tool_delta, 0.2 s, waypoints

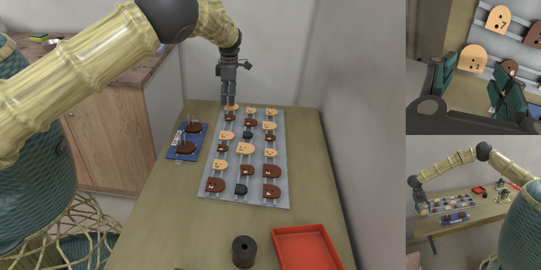R 81 533 935, 1 100 -1, -16 -1 -99, 66. Base. Camera 591, -2 61 79, 100 4 0

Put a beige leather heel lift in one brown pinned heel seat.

R500498508500500500500 B500500500
